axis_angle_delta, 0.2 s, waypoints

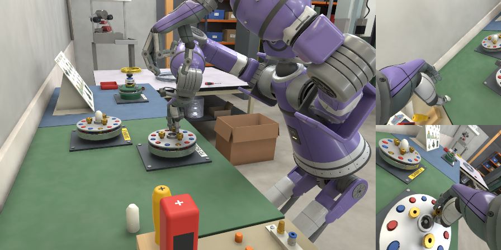R 466 -103 83, -1 0 -100, 3 -100 0, 12, tips 10 33 123, 24 59 125, 6 60 125, -10 43 56. L 555 203 342, 0 0 -100, -98 19 0, 44, tips 15 -17 124, 24 -77 126, 6 -76 125, -10 -40 66. Base. Camera 702 800 436, -28 -90 -34, -96 29 2

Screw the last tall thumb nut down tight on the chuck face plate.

right position: 0.0 -0.1 0.1; rotation: -0.04 -0.12 0.99 0.9; gripper: 0.0; thumb: 0.8 1.5 -0.5; index: -0.2 -0.8 -0.3; middle: 0.0 -0.7 -0.3; ring: 0.0 0.0 0.0
left position: 0.0 0.0 0.0; gripper: 4.4; thumb: 0.0 0.0 0.0; middle: 0.0 0.0 0.0; ring: 0.0 0.0 0.0
base: 0.0 0.0 0.0
